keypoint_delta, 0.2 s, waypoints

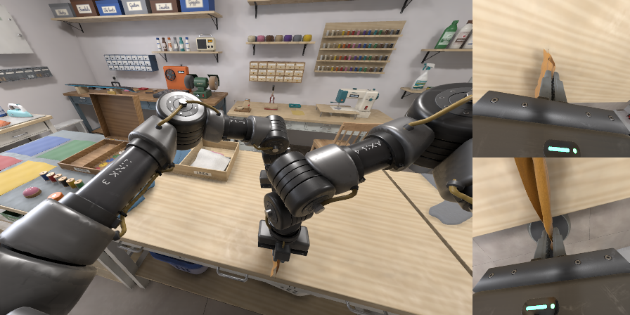R 117 466 201, 7 100 -2, 97 -7 -22, 8. L 160 466 404, 20 98 -4, 95 -21 -22, 3. Base. Camera 1451, 0 57 82, 100 0 0

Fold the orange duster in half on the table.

R500501502505499499496500501 L500501502496502500505500498 B500500500
